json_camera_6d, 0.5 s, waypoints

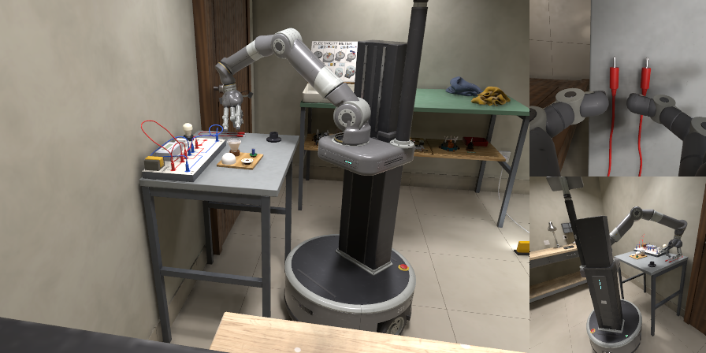R -128 -246 1988, 20 94 27, -17 31 -94, 18, tips 0 -22 158, 30 125 157, 0 19 160, -30 125 157. Base. Camera 1396, -1 -92 -39
{"arm": {"position": [-0.128, -0.246, 1.988], "rotation": [0.965, -0.139, -0.224, -0.173, 0.307, -0.936], "gripper": 0.018, "thumb": [0.000, -0.022, 0.158], "index": [0.030, 0.125, 0.157], "middle": [0.000, 0.019, 0.160], "ring": [-0.030, 0.125, 0.157]}, "base": [0.000, 0.000, 0.000]}

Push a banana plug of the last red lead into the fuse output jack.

{"arm": {"position": [-0.127, -0.214, 2.002], "rotation": [0.970, -0.144, -0.196, -0.145, 0.306, -0.941], "gripper": 0.018, "thumb": [0.000, -0.022, 0.158], "index": [0.030, 0.124, 0.157], "middle": [0.000, 0.019, 0.161], "ring": [-0.030, 0.125, 0.156]}, "base": [0.000, 0.000, 0.000]}
